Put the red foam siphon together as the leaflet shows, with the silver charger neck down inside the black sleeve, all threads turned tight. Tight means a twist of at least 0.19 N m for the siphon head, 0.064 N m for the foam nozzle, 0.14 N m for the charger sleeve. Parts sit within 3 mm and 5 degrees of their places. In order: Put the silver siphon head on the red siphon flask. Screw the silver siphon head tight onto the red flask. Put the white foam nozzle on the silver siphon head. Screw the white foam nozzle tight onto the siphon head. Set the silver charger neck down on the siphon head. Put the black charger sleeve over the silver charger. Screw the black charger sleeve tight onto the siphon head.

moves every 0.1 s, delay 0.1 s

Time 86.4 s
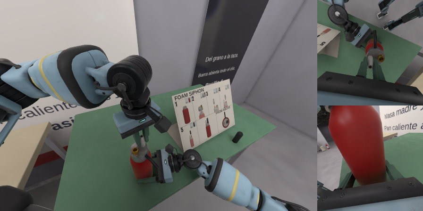C537 R479614300402518492492499600076e592601255 L486572303500600500412500452016e410525308 E512537

L500501499500555500500
L500501499500555500500
L500501500500555500500e503508502
L500501500500555500500
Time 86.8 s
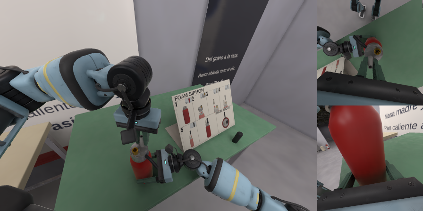C537 R479613300402518492492500600076e592601255 L486572303500600500409500542016e411529309 E512537

L500500499500555500500
L500500499500553500500e503505501
L500501500500544501500
L500501500500533500500
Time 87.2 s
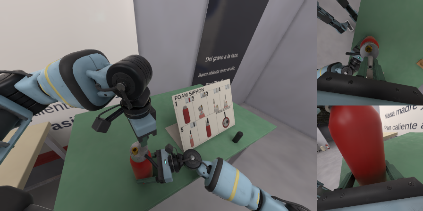C537 R479614300402519492492500600076e593601256 L486572303500600501457500590016e411532310 E512537

L499500500500518500500
L499500500500506500500
hold
hold
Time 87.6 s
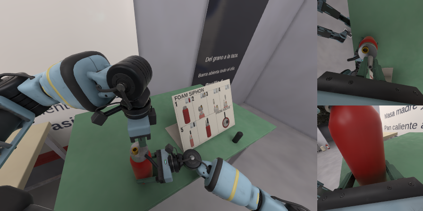C537 R479614300402519492492500600076e592601256 L486572303500600500479500598016e411533310 E512537

L500500499500500501510
hold
hold
hold
L500500501500492500500
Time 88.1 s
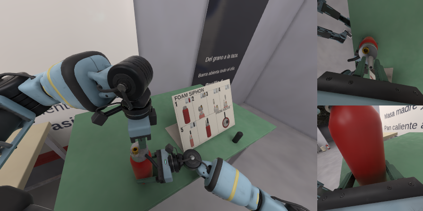C537 R479614300402518492492500600076e592601255 L486572302499600500479499598026e412533310 E512537

L500500501500479499500
L500500500500465499500
L500500499500453500500e497490498
L500500500500446500500
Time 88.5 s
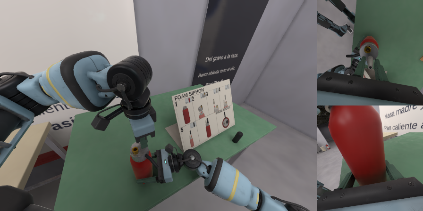C537 R479614300402518492492500600076e592601255 L486572303500600500451500587026e411533310 E512537

L500500500500444500500
L500500500500444500500
L500500500500445499500e498491498
L500500500500445499500
